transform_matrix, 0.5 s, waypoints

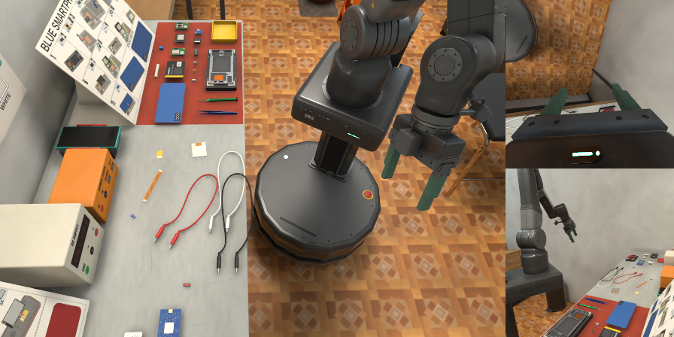R 391 190 232, 38 14 -91, 60 71 36, 87. Base. Camera 799 92 751, -49 -26 -83, -49 87 2
matrix: -0.699 0.605 0.381 0.391 0.691 0.708 0.144 0.190 -0.183 0.364 -0.913 0.232; gripper: 0.087
base: 0.000 0.000 0.000

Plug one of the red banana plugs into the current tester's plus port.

matrix: -0.429 0.828 0.361 0.394 0.900 0.360 0.244 0.181 0.072 0.430 -0.900 0.229; gripper: 0.025
